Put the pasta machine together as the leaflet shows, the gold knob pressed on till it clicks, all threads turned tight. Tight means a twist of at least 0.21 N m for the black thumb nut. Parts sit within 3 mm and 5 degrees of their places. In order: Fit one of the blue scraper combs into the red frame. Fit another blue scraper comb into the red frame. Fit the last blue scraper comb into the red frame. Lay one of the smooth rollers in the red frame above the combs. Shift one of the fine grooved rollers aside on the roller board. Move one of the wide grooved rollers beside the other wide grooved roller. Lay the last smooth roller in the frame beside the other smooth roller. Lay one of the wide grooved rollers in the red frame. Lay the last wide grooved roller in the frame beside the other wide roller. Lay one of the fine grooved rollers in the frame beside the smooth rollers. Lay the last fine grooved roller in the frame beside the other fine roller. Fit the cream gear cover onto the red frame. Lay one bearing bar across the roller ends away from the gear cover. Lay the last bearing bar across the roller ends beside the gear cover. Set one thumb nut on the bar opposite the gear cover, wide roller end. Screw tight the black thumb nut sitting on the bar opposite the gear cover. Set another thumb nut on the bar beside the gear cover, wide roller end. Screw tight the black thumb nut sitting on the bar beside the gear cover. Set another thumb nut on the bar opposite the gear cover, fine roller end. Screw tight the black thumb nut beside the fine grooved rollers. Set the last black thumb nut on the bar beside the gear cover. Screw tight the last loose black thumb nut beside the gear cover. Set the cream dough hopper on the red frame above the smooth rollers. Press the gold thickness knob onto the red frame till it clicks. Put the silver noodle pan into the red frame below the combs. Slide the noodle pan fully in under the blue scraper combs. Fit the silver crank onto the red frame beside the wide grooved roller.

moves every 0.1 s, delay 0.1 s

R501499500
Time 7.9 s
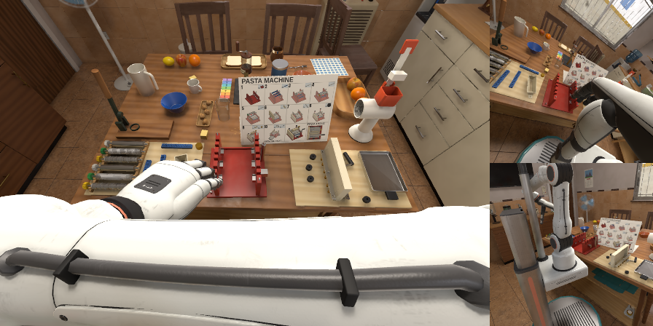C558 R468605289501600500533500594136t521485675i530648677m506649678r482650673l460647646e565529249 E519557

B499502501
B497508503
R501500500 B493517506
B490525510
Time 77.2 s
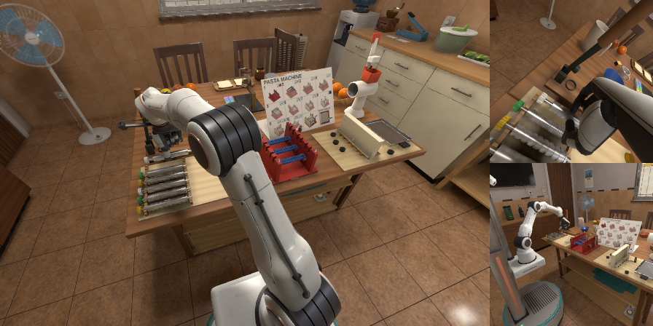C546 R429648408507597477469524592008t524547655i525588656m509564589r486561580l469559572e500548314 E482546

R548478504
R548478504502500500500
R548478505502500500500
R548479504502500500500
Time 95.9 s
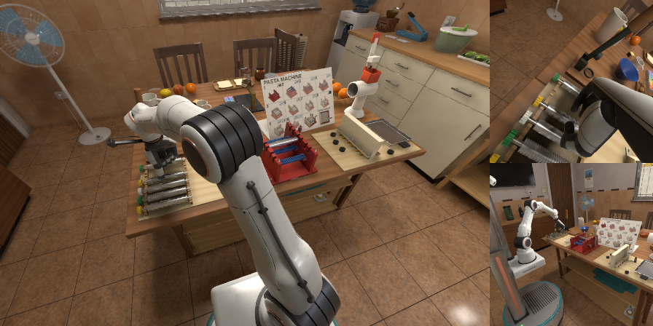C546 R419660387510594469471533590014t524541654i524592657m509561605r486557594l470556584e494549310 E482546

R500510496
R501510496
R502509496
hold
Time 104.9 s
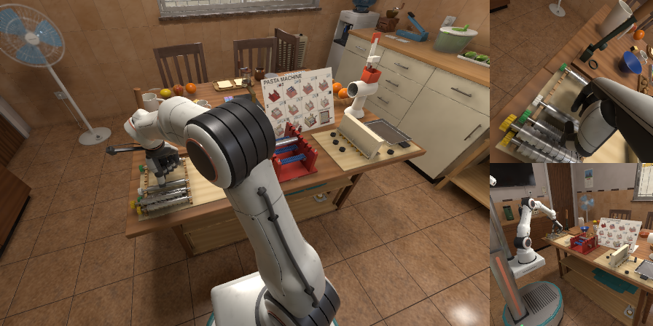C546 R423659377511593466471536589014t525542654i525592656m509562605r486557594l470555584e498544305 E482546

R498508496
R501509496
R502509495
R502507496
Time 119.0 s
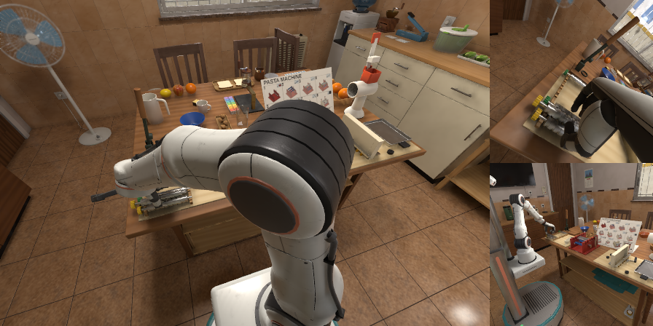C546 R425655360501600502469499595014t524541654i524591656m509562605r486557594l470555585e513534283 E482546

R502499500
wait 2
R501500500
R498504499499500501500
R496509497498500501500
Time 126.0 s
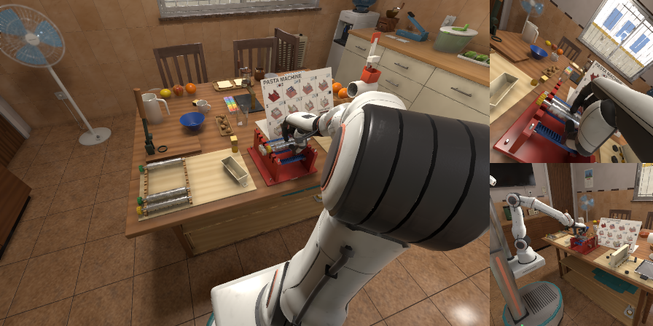C546 R547635406490598519466478591009t525545654i526586657m509564589r485561579l469560572e535532282 E482546

R499516499
R500516499
R500515500
R500511500
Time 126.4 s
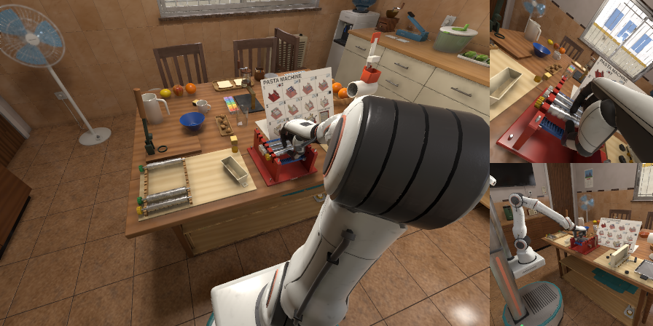C546 R547643406489598519465478591009t525544655i526586656m509564589r485561579l469560572e536532285 E482546

R500508500
R500503500
hold
hold
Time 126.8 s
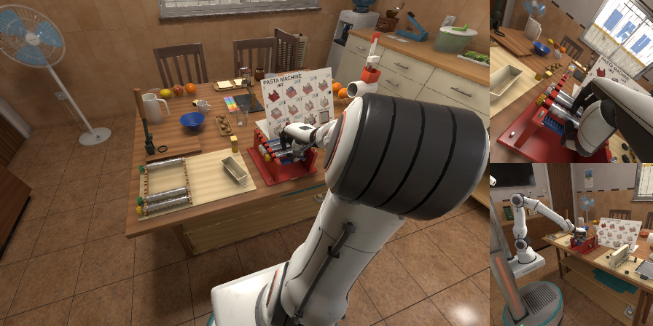C546 R547645407489597520466477591009t525544655i526585656m509564589r485561579l469560572e537532286 E482546

R500499500500500500500
hold
hold
hold
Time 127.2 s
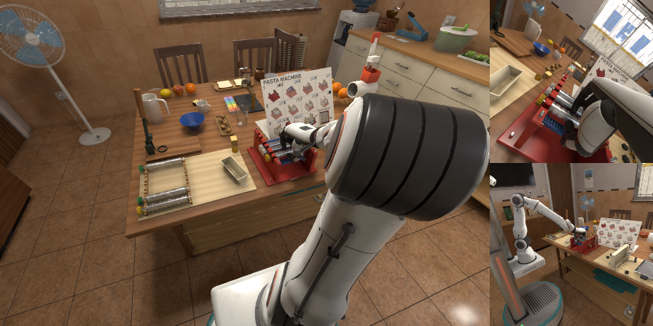C546 R547645407489597521466477591009t525544655i526585656m509564589r485561579l469560572e537532286 E482546

R500499500500500500500
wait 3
Rt501509496i501493497
Rt500503499i500498499r501500500l499500500
Rt500499500i500501500
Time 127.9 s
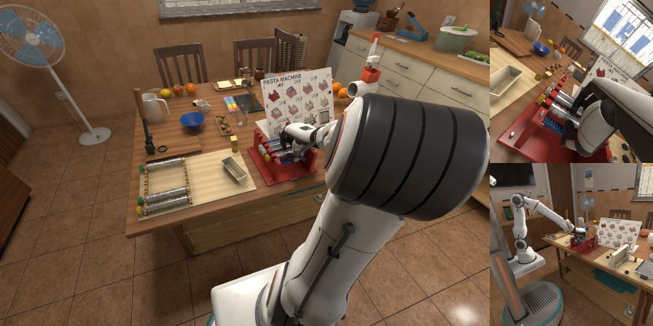C546 R547645407489597521466477591010t525544655i526585656m509564589r486561579l468560572e537532286 E482546

Rt500498500i500502500
Rt500498500i500503500
R500500499t500497500i500503500r499500500l501500500
Rt500498500
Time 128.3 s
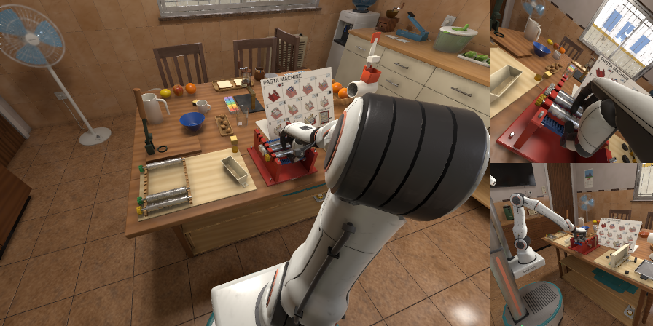C546 R547645407489597521466477591012t525542655i526587656m509564589r486561579l467560572e537532286 E482546

Rt500499500i499502501
hold
Ri499502501
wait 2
R500494499499500499500i500503501
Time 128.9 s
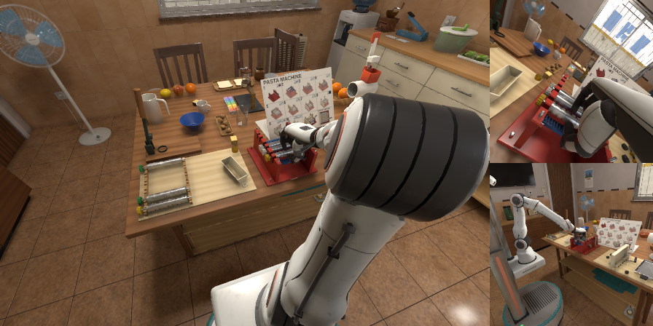C546 R547645406489597521466477591015t525540655i525588656m509564589r486561579l468560572e537532286 E482546

R500486497
R497475495t500501500m500499504r500499502l501498503
R490470492m500498509r500498506l501499504
R474474487501501500500m500497511r500498505l501497507
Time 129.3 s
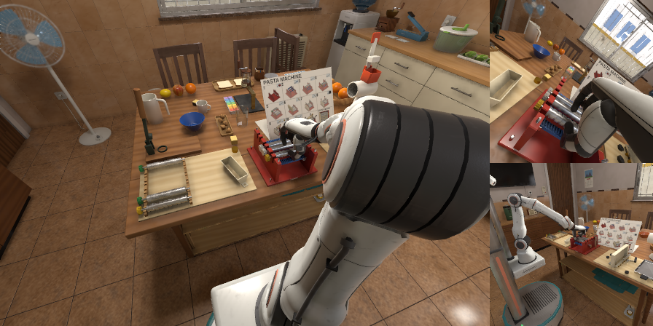C546 R545635404489597520466477591015t525541655i525591657m509563593r486560582l468558575e534531279 E482546

R460484481m500499510r500498509l501499504
R453491478501500500500m499500507l502497505
R453494479r500499507l502498504
R458497482496500501500m500501502r500500503l501499504
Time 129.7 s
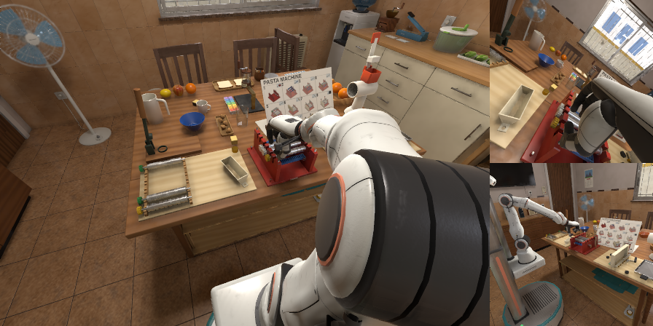C546 R526630396490597522466476591014t525541655i525591657m509561604r486557591l470555581e529532262 E482546

R463498486490500502500i499500500r500500502
R464499487488500501500m500500501r500500501l500501502
R462499486488500500500
R458498485489500498500
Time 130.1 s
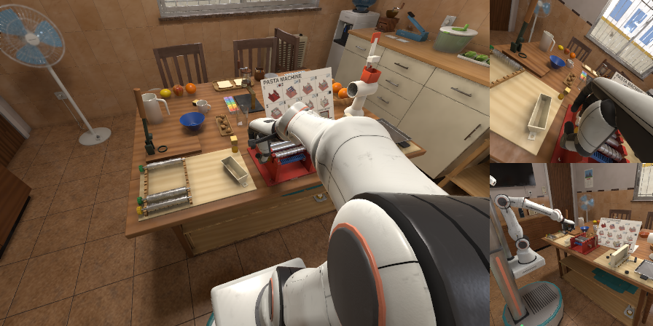C546 R507630388491599504467493594014t525541655i524591657m509562605r486557594l470556584e531532259 E482546

R455498483490500496500
R452498481493500494500
R450499480497499493500
R450498479501499493500
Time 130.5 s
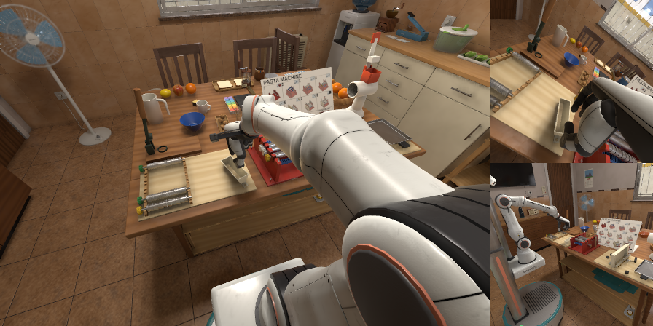C546 R486630379502600496467504594014t525541655i524591657m509562605r486557594l470556584e535532259 E482546

R451499478503499493500
R451499476506499495500
R452499476509499498500
R453500476511499501500
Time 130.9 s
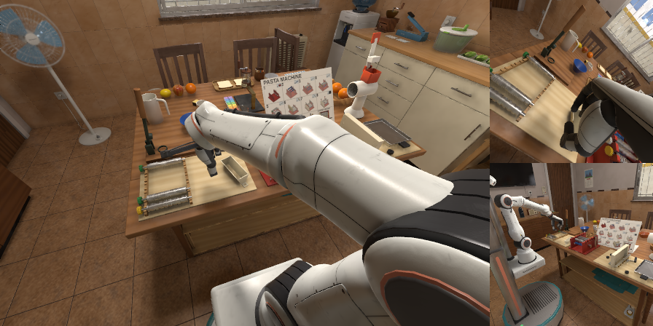C546 R465629370510599508466495594014t525541655i524591657m509562605r486557594l470556584e540532261 E482546

R456501478512499504500
R463503480511499508500
R471506484510500511500
R476510486509500511500
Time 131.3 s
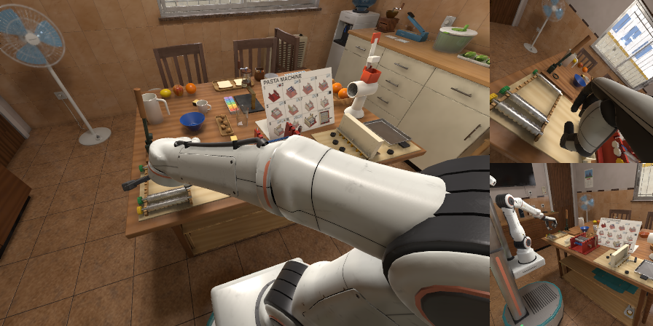C546 R450630363501597524467477592014t525541655i524591657m509562605r486557594l470556584e542532264 E482546

R479514488507500511500
R478520488505500509500
R475530488503500505500
R473538488501500502500
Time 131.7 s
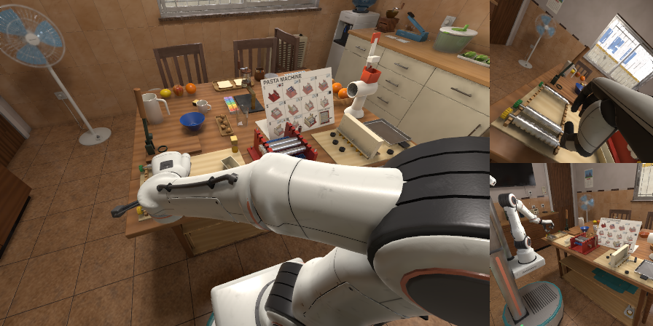C546 R439639358490594533470466589014t525541655i524591657m509562605r486557594l470556584e535531270 E482546

R475540489
R482536492500500501500
R493529496
R500519499
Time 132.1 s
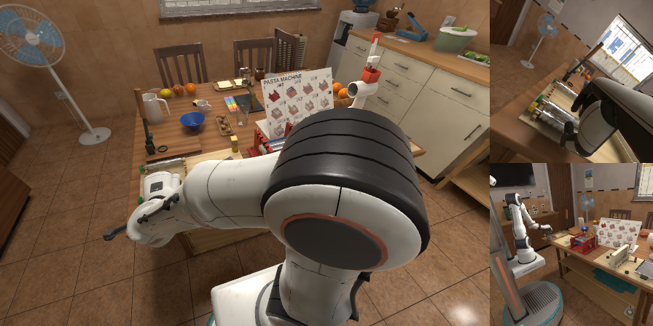C546 R431655354490594534471465589014t525541655i524591657m509562605r486557594l470556584e519532277 E482546

R502508500
R501501500
R501499500
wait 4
R502499501
hold
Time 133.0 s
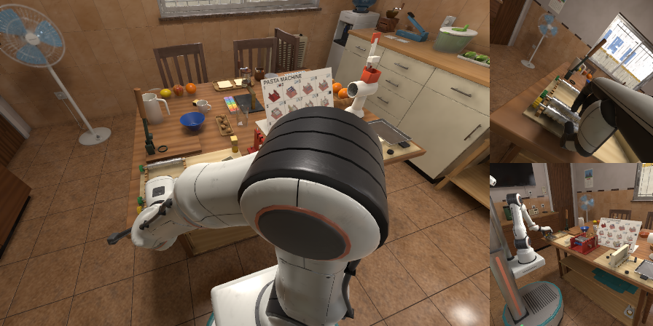C546 R431657354489594533471465589014t525541655i524591657m509562605r486557594l470556584e517532278 E482546

R502499500
hold
hold
R498505501
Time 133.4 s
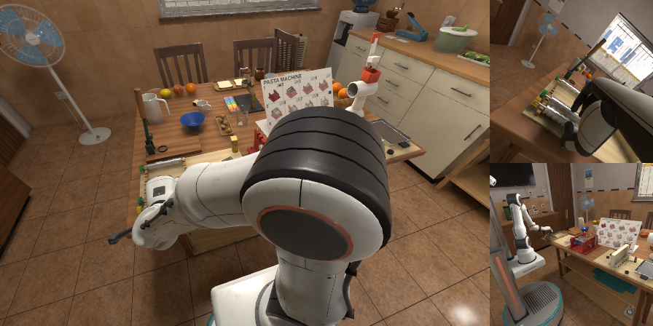C546 R431657355489594533471465589014t525541655i524591657m509562605r486557594l470556584e517532278 E482546

R496510501501500500500
R497512502
R498511503
R499511504
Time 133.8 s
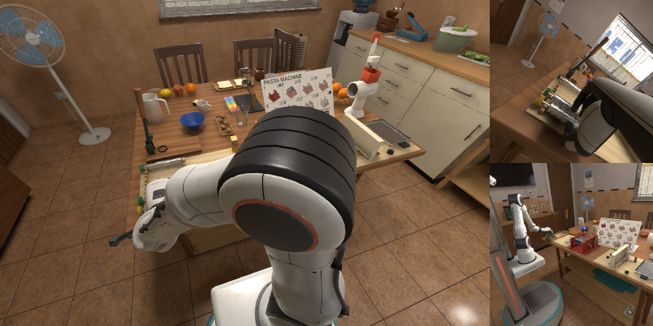C546 R429663356490593534471464589014t525541655i524591657m509562605r486557594l470556584e511534280 E482546

R500509503
R501505502
hold
hold
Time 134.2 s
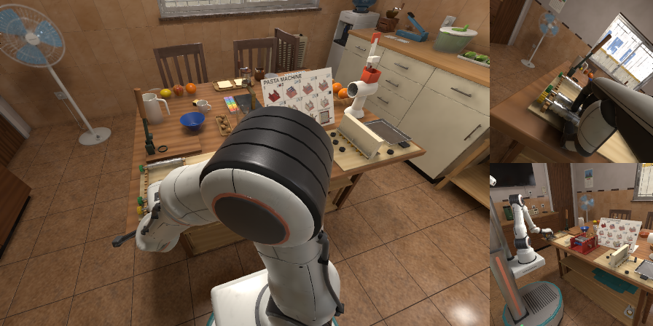C546 R429665356489593534471464589014t525541655i524591656m509561605r486557594l470556584e509534282 E482546

Rt499503500i500497500
Rt500505500i501495500
Rt500505500
Rt500499500i500499500
